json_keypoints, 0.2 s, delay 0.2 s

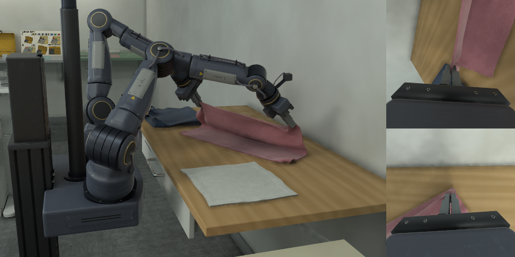R 682 -116 996, 69 6 -73, 9 -100 0, 3. L 467 244 995, 57 27 -77, -65 -41 -63, 3. Base. Camera -44 -1271 1354, 29 91 -28, 95 -30 3
{"right": {"points": [599.4, -123.1, 1083.0, 680.6, -104.6, 995.8, 682.6, -128.0, 995.9]}, "left": {"points": [398.0, 211.3, 1087.5, 459.5, 238.9, 987.6, 474.4, 248.3, 1002.0]}, "base": [0.0, 0.0, 0.000]}

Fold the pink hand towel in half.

{"right": {"points": [574.3, -137.2, 1049.9, 657.1, -119.3, 964.3, 659.0, -140.7, 964.4]}, "left": {"points": [365.6, 192.2, 1050.9, 433.7, 223.3, 956.7, 446.0, 231.2, 970.3]}, "base": [0.0, -0.2, 0.000]}
